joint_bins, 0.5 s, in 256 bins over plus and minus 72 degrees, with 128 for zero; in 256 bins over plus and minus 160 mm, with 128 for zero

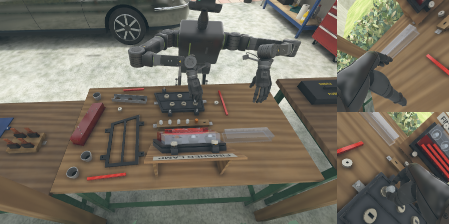R joints 106 30 -90 118 62 -75 70, 472 -9 65, 0 1 -100, 92 39 0, 7, tips 15 31 124, 15 61 125, 6 45 62, -10 42 56, -22 42 51. L joints 112 75 -82 125 76 -80 50, 463 300 136, 0 0 -100, -100 1 0, 96, tips 15 12 123, 21 -106 124, 4 -106 125, -13 -107 122, -28 -104 102. Torso joints 176. Base. Camera 1169 -103 783, -63 -7 -77, -10 100 -1

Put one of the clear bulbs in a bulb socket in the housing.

128 128 126 128 127 129 129 0 128 128 128 128 128 128 128 128 128 128 128 128 128 128 128 128 128 128 128 128 128 128 255 128 128 128 128 128 128 128 128 128 128 128 128 128 128 128 127 128 128 128
